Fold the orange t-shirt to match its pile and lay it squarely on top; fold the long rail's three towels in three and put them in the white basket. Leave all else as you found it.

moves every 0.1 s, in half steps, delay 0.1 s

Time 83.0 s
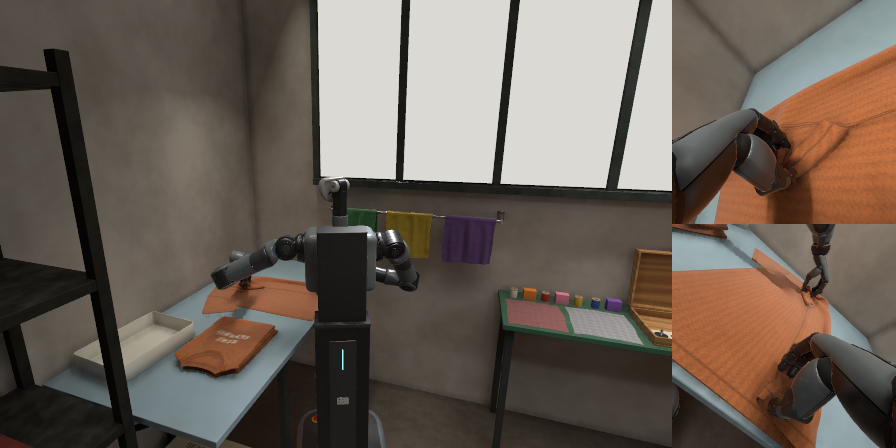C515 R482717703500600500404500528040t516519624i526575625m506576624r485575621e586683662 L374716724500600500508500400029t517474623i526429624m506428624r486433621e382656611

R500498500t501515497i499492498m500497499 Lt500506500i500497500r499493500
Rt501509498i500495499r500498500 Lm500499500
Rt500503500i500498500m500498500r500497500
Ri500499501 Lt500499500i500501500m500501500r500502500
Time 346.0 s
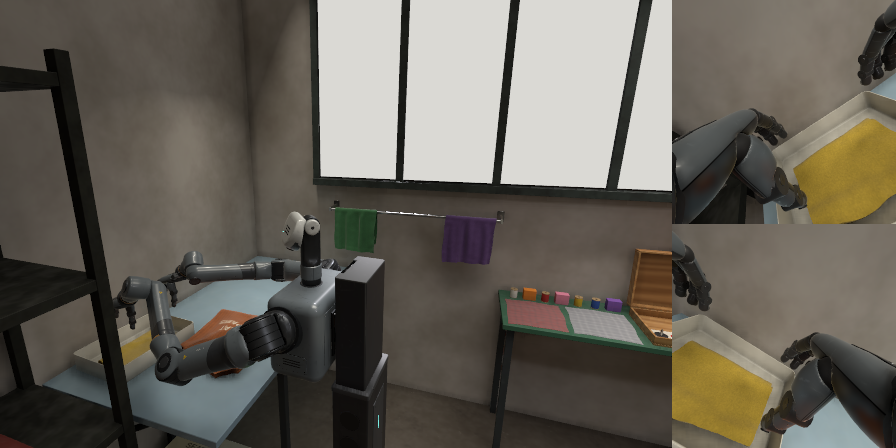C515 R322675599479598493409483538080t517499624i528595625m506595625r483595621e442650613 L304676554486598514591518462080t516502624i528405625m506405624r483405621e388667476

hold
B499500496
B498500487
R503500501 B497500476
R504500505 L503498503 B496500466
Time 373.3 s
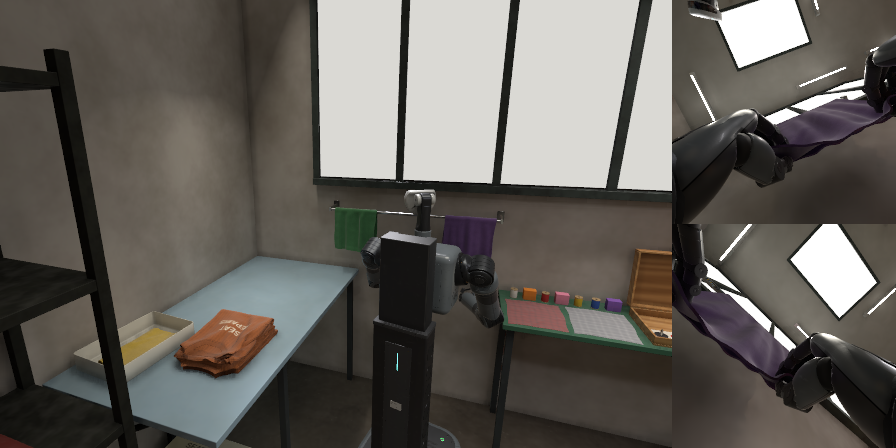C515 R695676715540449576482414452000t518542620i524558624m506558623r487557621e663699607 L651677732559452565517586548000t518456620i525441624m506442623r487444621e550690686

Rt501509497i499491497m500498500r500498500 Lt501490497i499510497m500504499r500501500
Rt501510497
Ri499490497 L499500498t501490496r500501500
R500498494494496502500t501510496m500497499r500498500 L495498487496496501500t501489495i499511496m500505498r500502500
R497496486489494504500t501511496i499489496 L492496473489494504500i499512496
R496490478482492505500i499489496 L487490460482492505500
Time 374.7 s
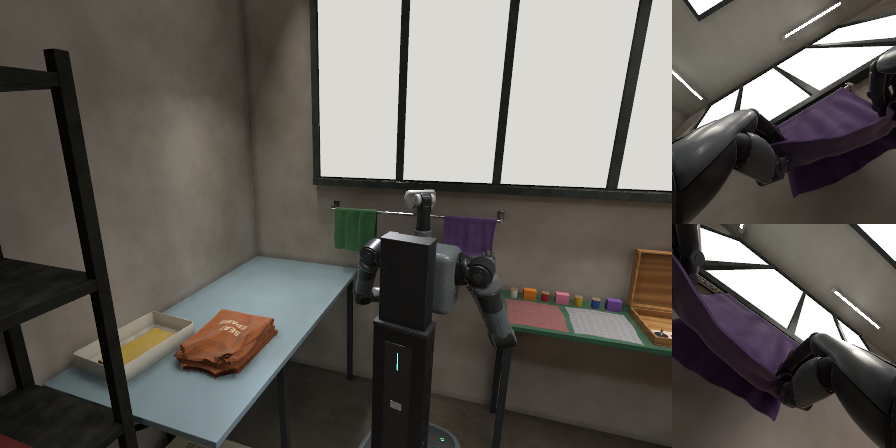C515 R691666705528492596499400492000t517542621i524557625m506556623r487553621e663706575 L644667712549492587502600508000t518457621i525442625m506443624r487447621e532703667

R492444484467494504500 L492446469467496504500e525532420
R492438484467494504500 L492438473467494504500e541524429
R494436485467494502500t502513495e388506588 L491436478469494503500e549512455
R495436487467494504500m500497499e448492582 L494434483469494503500e559504480
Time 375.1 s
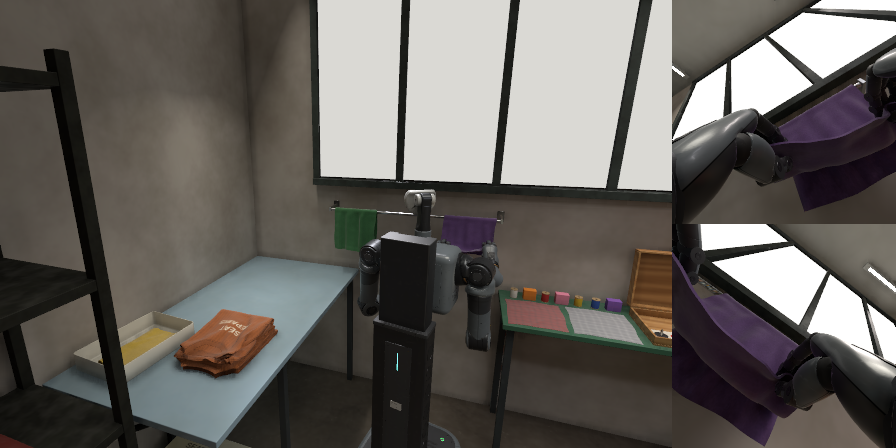C515 R690654701524516596502401516000t517542621i524557625m506555623r487552621e642711581 L642655706546516587498599483000t518457621i525442625m506443624r487447621e538709652

R496434489468496506500e503490570 L498432488470496505500e572496503
R498428488474500506500e535488557 L501426491476498505500e571486529
R496426489484502502500i499488496r500499500e554486546 L500424494484502504500e564478550
R493424492490504502500t502514495e564482538 L496422500490504502500e555470565
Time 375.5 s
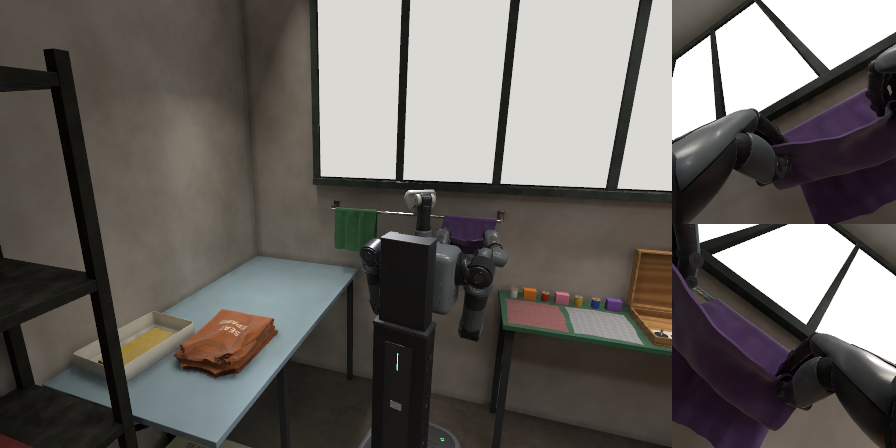C515 R689639698522537590504407537000t517542622i524556625m506555623r487552621e640709596 L642640703544535583496593463000t518457621i525442624m506443624r487447621e552708652

R493424494494506500500m500497499e571478535 L494422502494504502500e549462571
R494422496496506500500e577472535 L496422501496504501500e546454575
R493422494496504501500t502515494i499488495m500496499e586462534 L496422501496504500500e545446577
R495422493496504501500r500499500e591454530 L494422502496504500500e542438576
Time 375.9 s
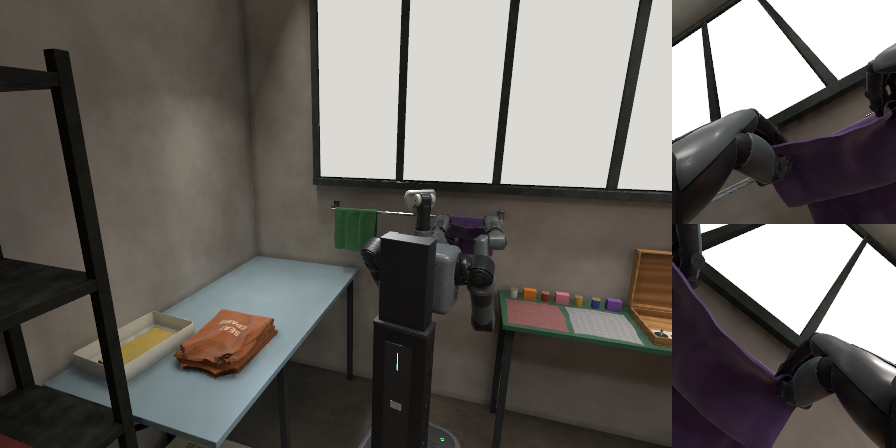C515 R687622696525541588507409541000t517542622i524556625m506555624r487551621e655704604 L641623703546539580493591459000t518457621i525442624m506443624r487447621e563700667

R496422495497504499500i499487495e574448538 L494422500498504501500e540432570
R495422498497504499500e552444551 L494420500498504501500e537424567
R492422497496504500500 L494420502496504501500e531418565
R492422497496504500500 L494422502496504500500e525414561
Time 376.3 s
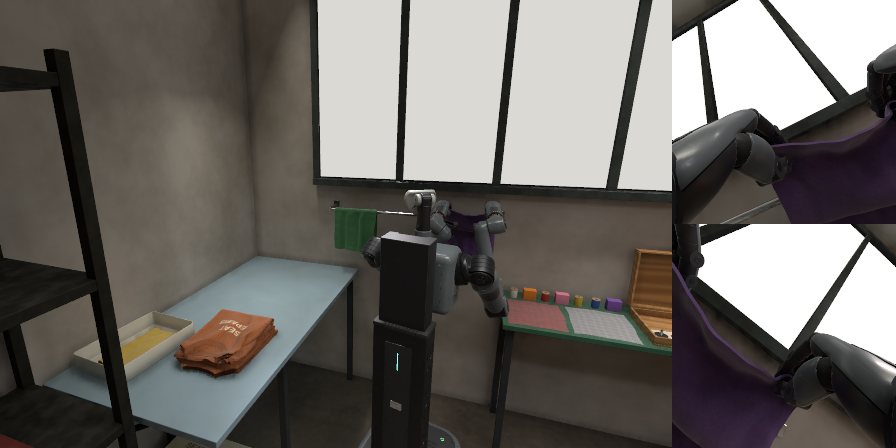C515 R687605695527544586508410543000t517542622i524556625m506555624r487550621e672692613 L640606704549541577491590457000t518457621i525442624m506443624r487447621e572685683

R495422498498504501500 L494422502e518414553
R497428497498504501500 L494428502498502501500e514422542
R497436497m500496498 L494436500498504501500e519436523
R497448497497502499500 L496448500497504499500e521456509
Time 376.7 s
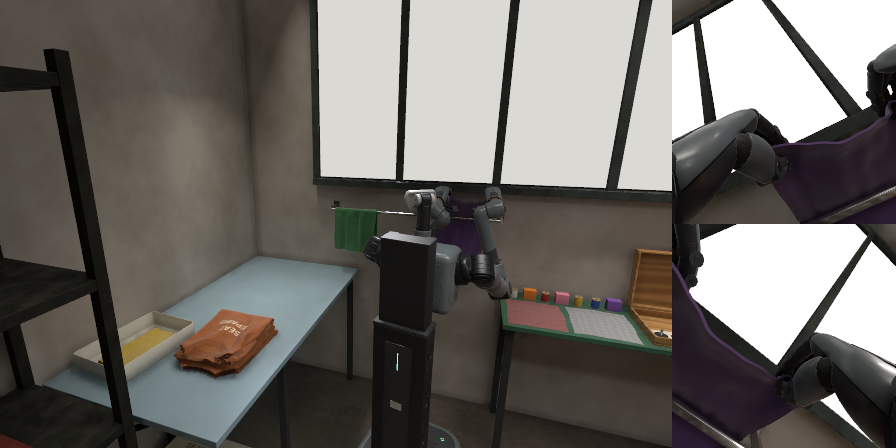C515 R686589695530546584510411545000t517542622i524556625m506555624r487550621e678677625 L639590705550543575490589455000t518457621i524442624m506443624r487447621e577666694

R497462497 L498460501e515468505
R499480498 L498480501
L497494499
hold
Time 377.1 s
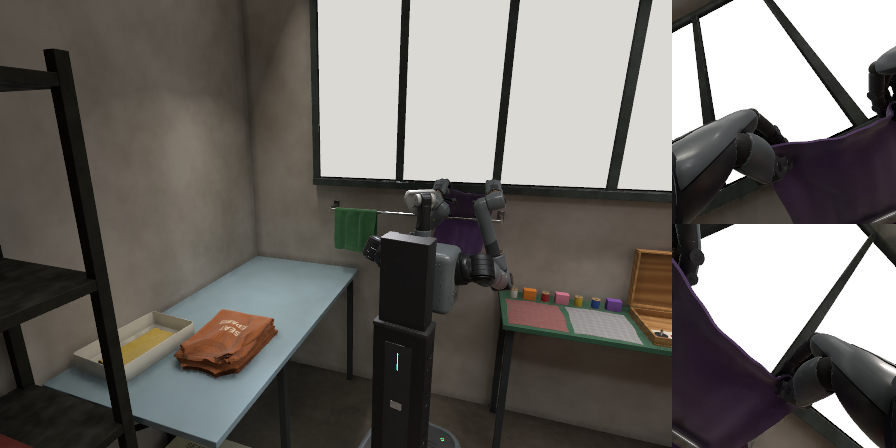C515 R685582694530547583510412546000t517542622i524556625m506555624r487550621e681669630 L639583705551544574490588454000t518457621i524442624m506443624r487447621e580659696

hold
hold
hold
L500500500
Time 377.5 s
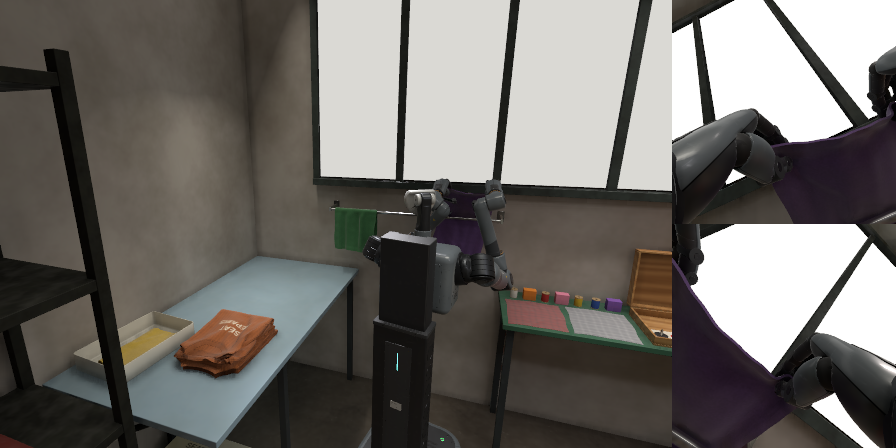C515 R685583694530547583510412546000t517542622i524556625m506555624r487550621e681669630 L639583705551544574490588455000t518457621i524442624m506443624r487447621e580659696

hold
hold
hold
hold
R497486499500502500500 L497486499
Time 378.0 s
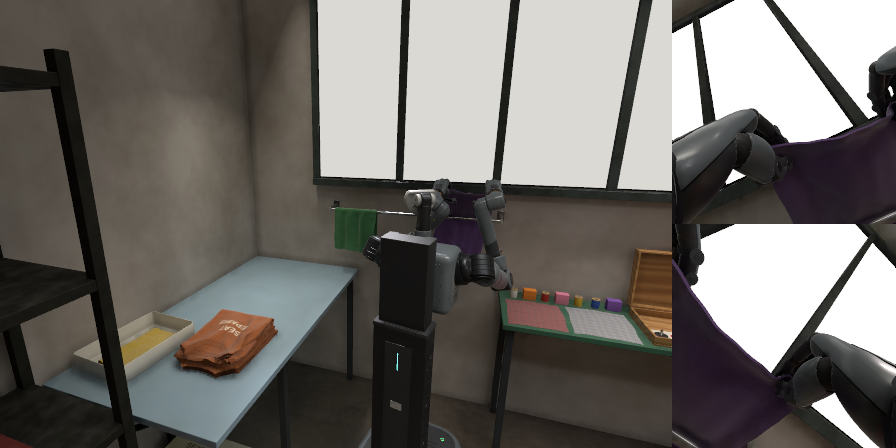C515 R685583694530547583510412546000t517542622i524556625m506555624r487550621e681669630 L639583705551544574490589455000t518457621i524442624m506443624r487447621e580659696

R495470498 L496470500500502500500
R492456495502502499500 L495456498
R491446493502504499500 L493446498502504499500
R491436493502504499500 L490436497
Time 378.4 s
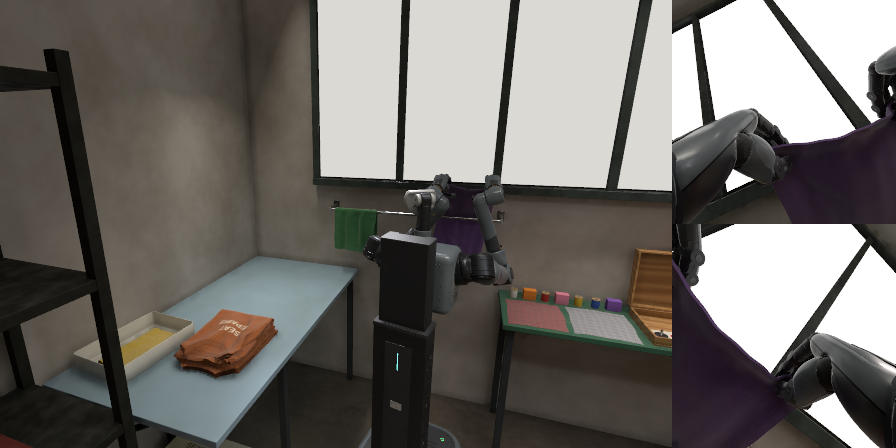C515 R684575694532546583511411545000t517542622i524556625m506555624r487550621e681664632 L638576705552544573489588455000t518457621i524442624m506443624r487447621e583654696

R488430492502504499500 L490430497502504499500
R488428492502504499500 L490430497504504499500
R488428492502506499500 L490428497504504499500
R488430492504506499500 L489428500502504499500e505438502
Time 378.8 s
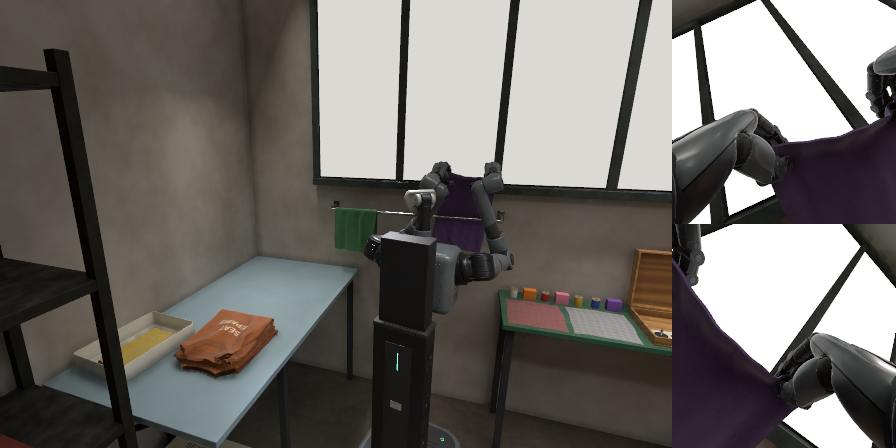C515 R682558692535545582512411544000t517542622i524556625m506555624r487550621e682645638 L636559704555542572488589457000t518457621i524442624m506443624r487447621e587640696

R488428492504504499500 L489428500502506499500
R488428492502504499500 L489428498
R488430492502504499500 L490430497504504499500
R488430492504504499500 L492430497504504499500
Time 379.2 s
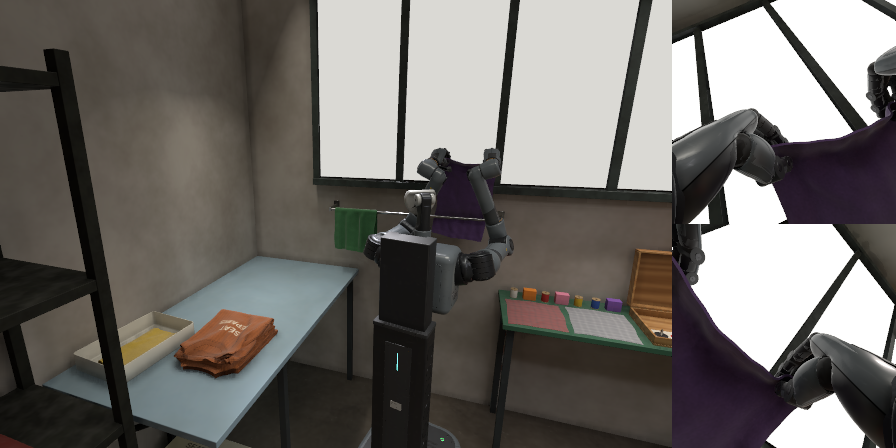C515 R680544690538544581513410542000t517542622i524556625m506555624r487550621e682633640 L634545704557542571487590458000t518457621i524442624m506443624r487447621e588629695

R489428494504504499500 L490430497502504499500
R489428494504504499500 L489428500501504497500
R488430492502504499500 L491428499503506497500
R488430492502506499500 L490430497504506499500
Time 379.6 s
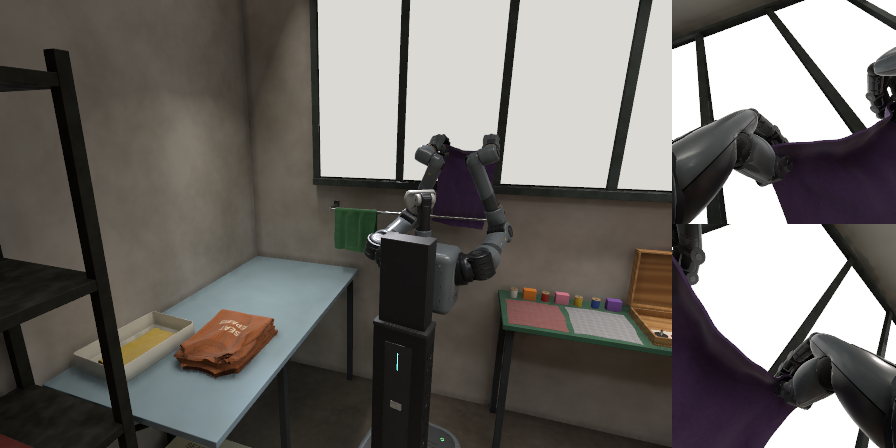C515 R677528689540542581514410540000t517542622i524556625m506555624r487550621e679618640 L633529704560541569486590459000t518457621i524442624m506443624r487447621e588616693

R490430491504506499500 L490430497
R490434491504504499500 L490436497502504499500
R491442493 L493442498504504499500
R492454495502502499500 L494454500
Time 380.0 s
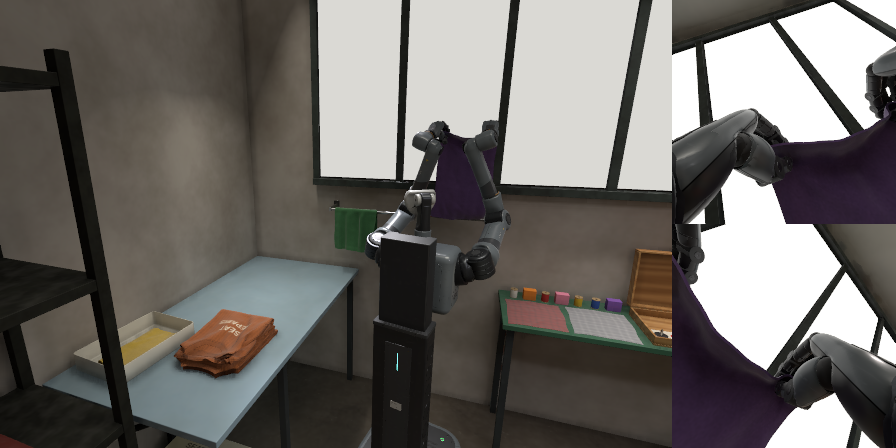C515 R675513687543541580515409539000t517542622i524556625m506555624r487550621e674604638 L631514704562540568485591461000t518457621i524442624m506443624r487447621e587603689

R495468498 L496466500501502497500
R497482499502502499500 L498482501
hold
L500500500
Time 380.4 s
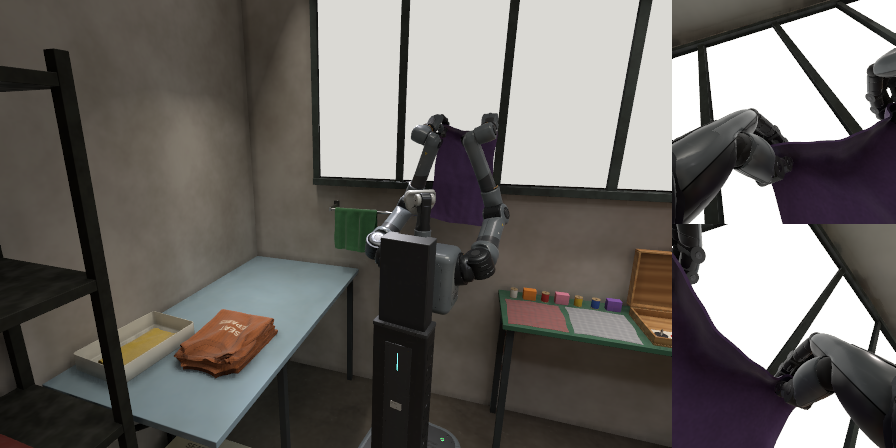C515 R674507686545541580515409538000t517542622i524556625m506555624r487550621e671597636 L630508704563538567485591462000t518457621i524442624m506443624r487447621e586597686

hold
hold
hold
hold
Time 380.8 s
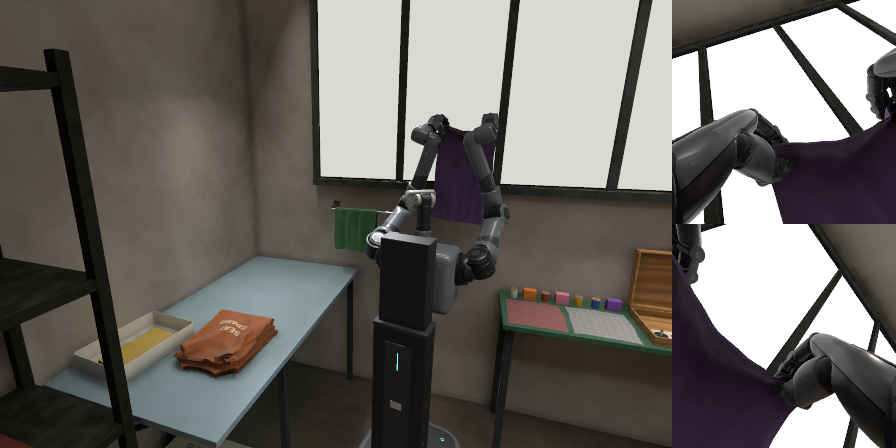C515 R674507686545540580515409538000t517542622i524556625m506555624r487550621e671597636 L630508704563538567485591462000t518457621i524442624m506443624r487447621e586598686

R500500500
hold
hold
hold
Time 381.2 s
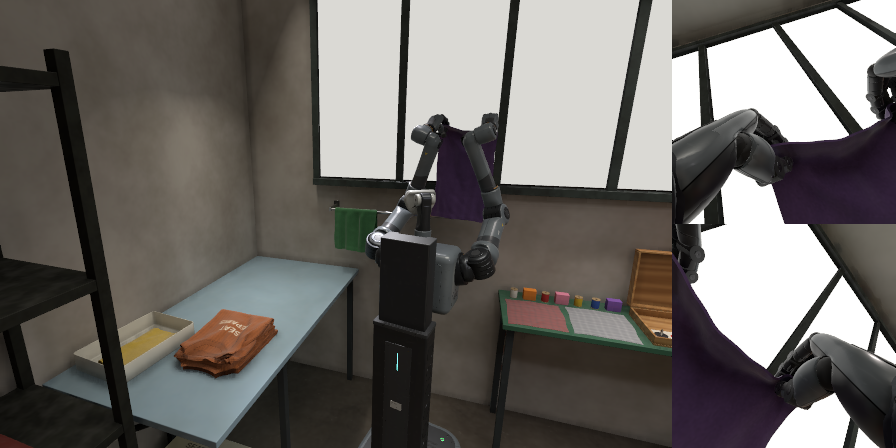C515 R674508686545540580515409538000t517542622i524556625m506555624r487550621e671597636 L630508704563538567485591462000t518457621i524442624m506443624r487447621e586598686

hold
hold
hold
hold
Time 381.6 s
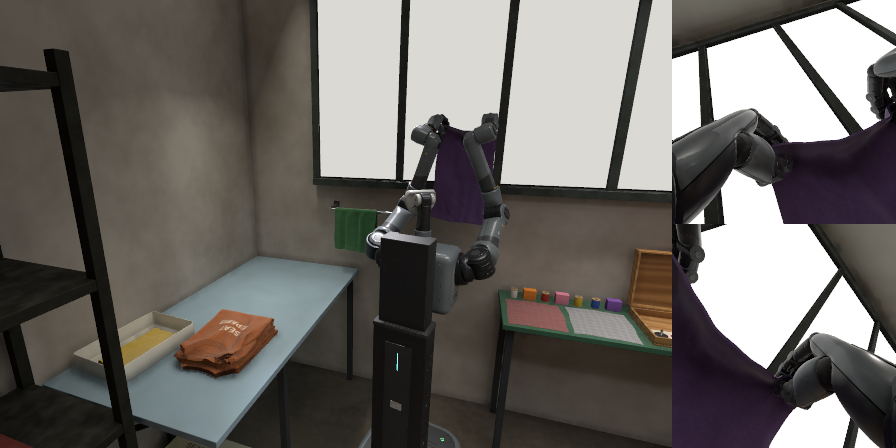C515 R674508686545540580515409538000t517542622i524556625m506555624r487550621e671597636 L630508704563538567485591462000t518457621i524442624m506443624r487447621e586598686

hold
hold
hold
hold
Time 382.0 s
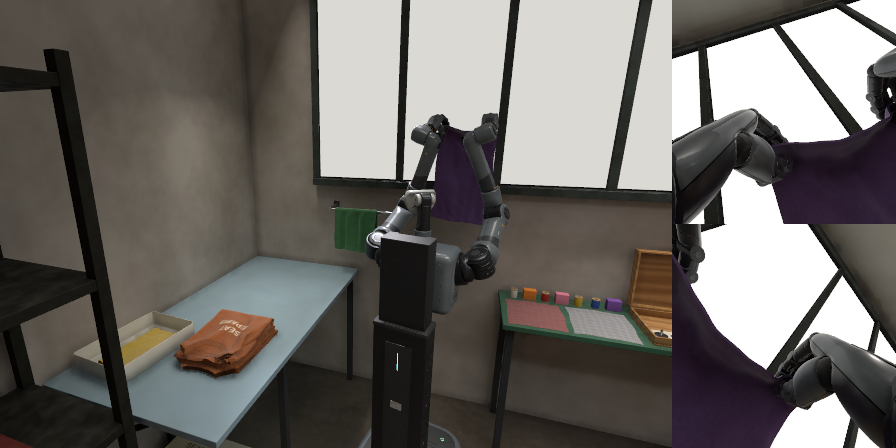C515 R674508686545540580515409538000t517542622i524556625m506555624r487550621e671597636 L630508704563538567485591462000t518457621i524442624m506443624r487447621e586598686

hold
hold
hold
hold
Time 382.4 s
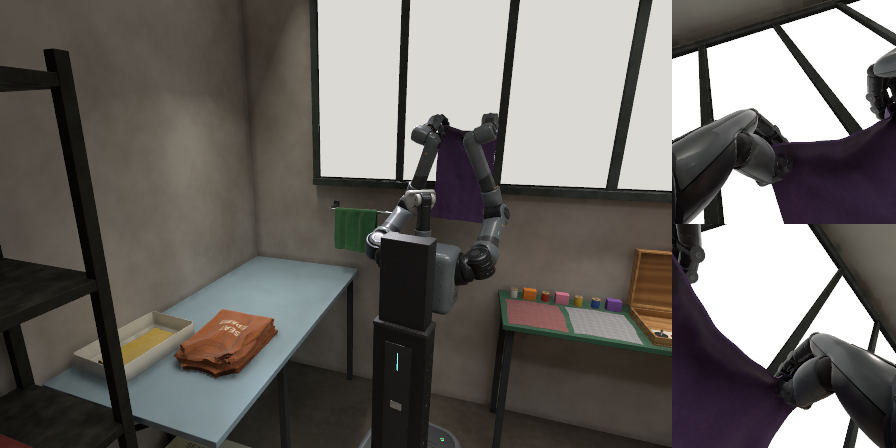C515 R674508686545540580515409538000t517542622i524556625m506555624r487550621e671597636 L630508704563538567485591462000t518457621i524442624m506443624r487447621e586598686

hold
hold
hold
hold
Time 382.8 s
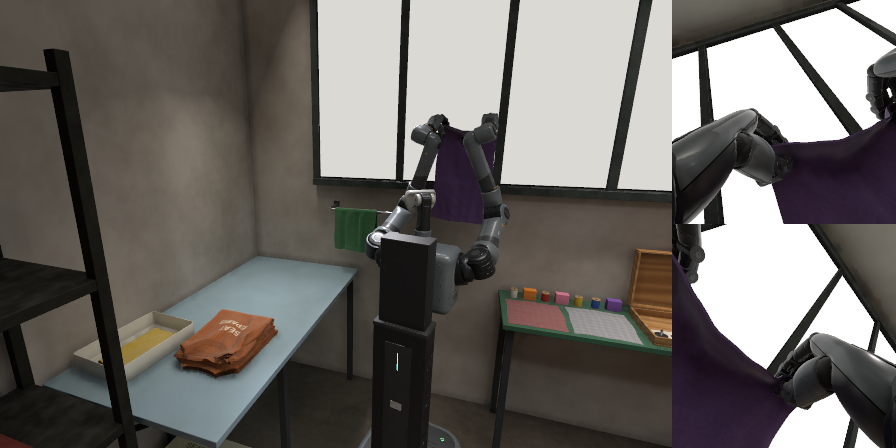C515 R674508686545540580515409538000t517542622i524556625m506555624r487550621e671597636 L630508704563538567485591462000t518457621i524442624m506443624r487447621e586598686

hold
hold
hold
hold
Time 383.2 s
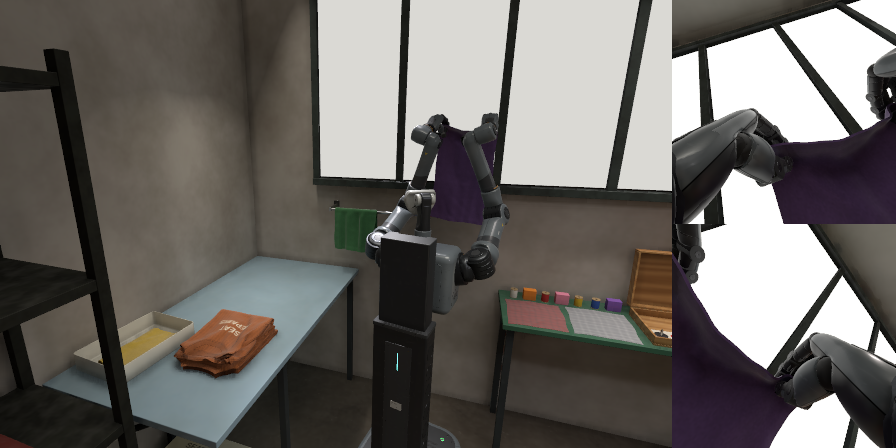C515 R674508686545540580515409538000t517542622i524556625m506555624r487550621e671597636 L630508704563538567485591462000t518457621i524442624m506443624r487447621e586598686

hold
hold
hold
hold
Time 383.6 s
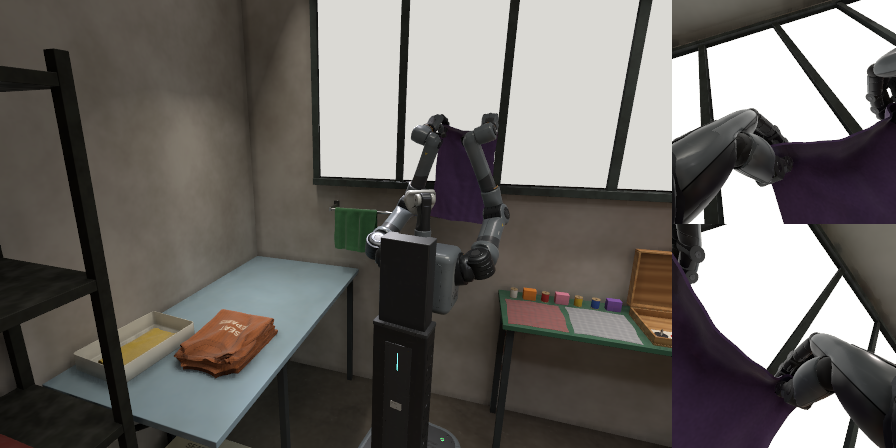C515 R674508686545540580515409538000t517542622i524556625m506555624r487550621e671597636 L630508704563538567485591462000t518457621i524442624m506443624r487447621e586598686

hold
hold
hold
hold
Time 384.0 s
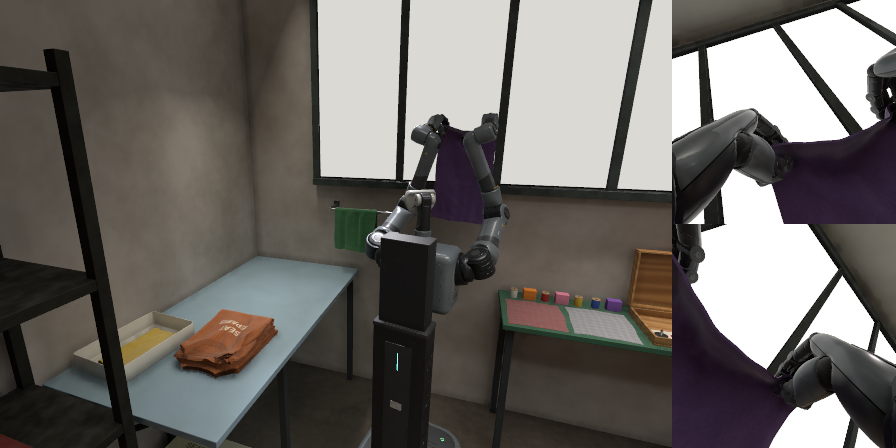C515 R674508686545540580515409538000t517542622i524556625m506555624r487550621e671597636 L630508704563538567485591462000t518457621i524442624m506443624r487447621e586598686

hold
hold
hold
hold
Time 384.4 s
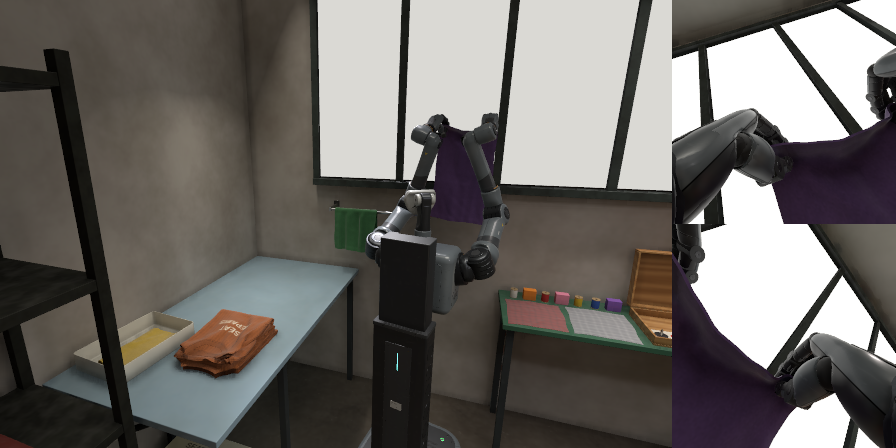C515 R674508686545540580515409538000t517542622i524556625m506555624r487550621e671597636 L630508704563538567485591462000t518457621i524442624m506443624r487447621e586598686

hold
hold
hold
hold
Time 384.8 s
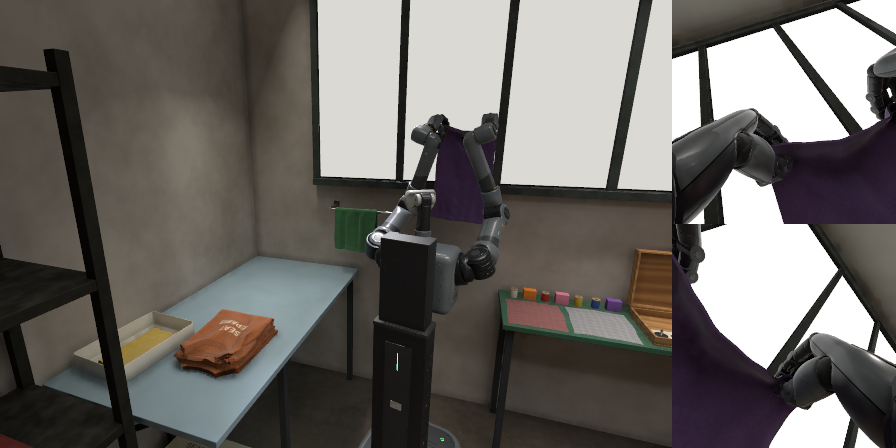C515 R674508686545540580515409538000t517542622i524556625m506555624r487550621e671597636 L630508704563538567485591462000t518457621i524442624m506443624r487447621e586598686

hold
hold
B500500505
B500500511
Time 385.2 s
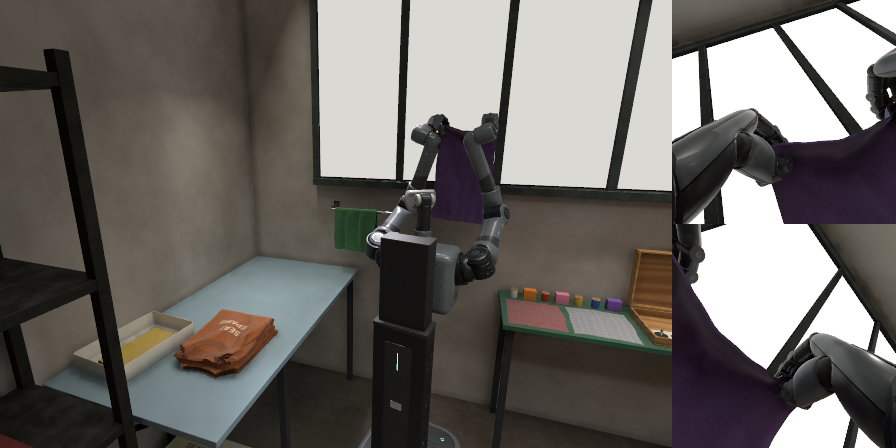C515 R674508686545540580515409538000t517542622i524556625m506555624r487550621e671597636 L630508704563538567485591462000t518457621i524442624m506443624r487447621e586598686

L498500501 B499500519
B499500525
R494498502 B499500532
L496498500 B499500537
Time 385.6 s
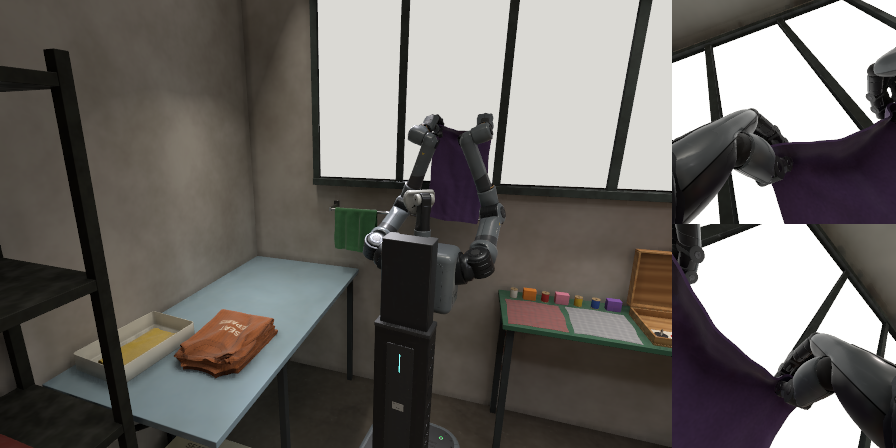C515 R668507692540540582513409538000t517542622i524556625m506555624r487550621e669597641 L623508706559538571488591461000t518457621i524442624m506443624r487447621e581598686

L496500501 B498500543
R498500501 B498500548
B498500553
B498500557
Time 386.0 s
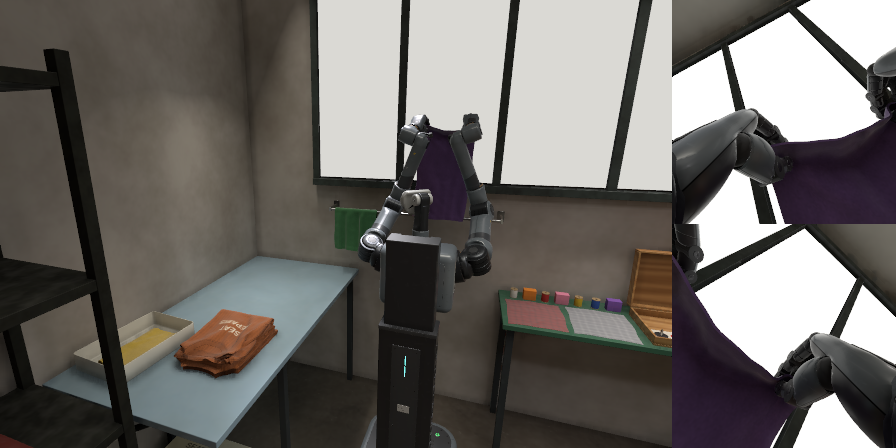C515 R653507703528540587508409540000t517542622i524556625m506555624r487550621e661597651 L606508711549538579493591460000t518457621i524442624m506443624r487447621e568598685

B498500562
R497500499 B498500566
L497498499 B498500570
B497500573
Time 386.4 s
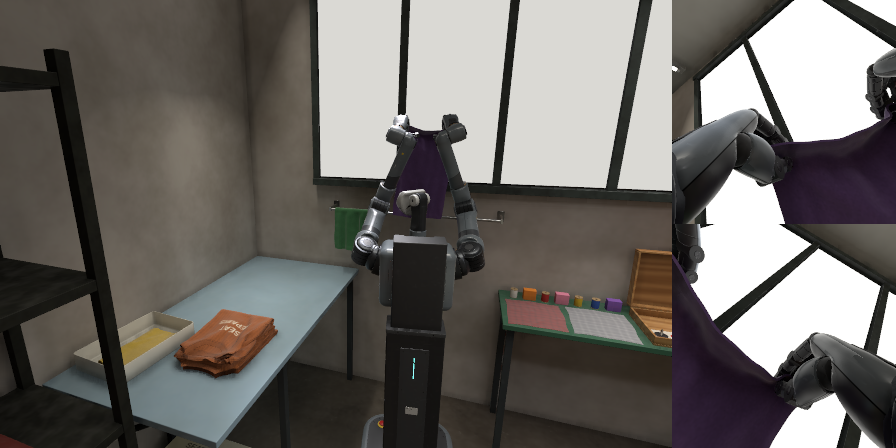C515 R626508715508540591499409541000t517542622i524556625m506555624r487550621e643597668 L578508713530538587502591459000t518457621i524442624m506443624r487447621e545598679

B497500577
R499498496502498499500 B497500579
B497500582
R500500500500500500500 L499500498 B497500583
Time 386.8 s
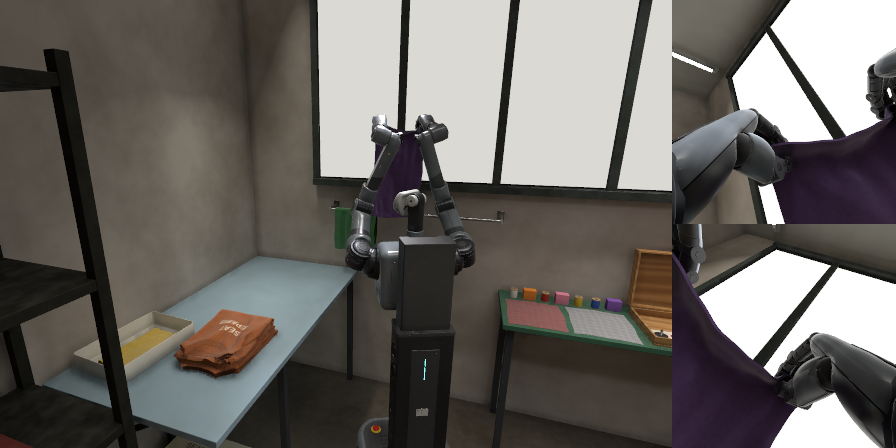C515 R598507721488540591490408539000t517542622i524556625m506555624r487550621e628597677 L552508709511538592510591461000t518457621i524442624m506443624r487447621e530598670

B497500584
B497500585
R499498496 B497500585
B497500585
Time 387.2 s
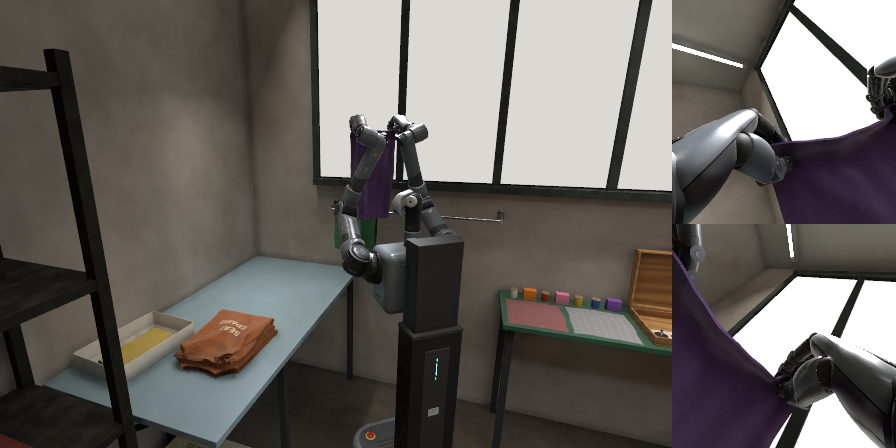C515 R564508721466540585480408535000t517542622i524556625m506554624r487550621e604597686 L522508697488538592520591465000t518457621i524442624m506443624r487447621e511598654

B497500583
B497500582
B497500580
Lm500505498 B497500577
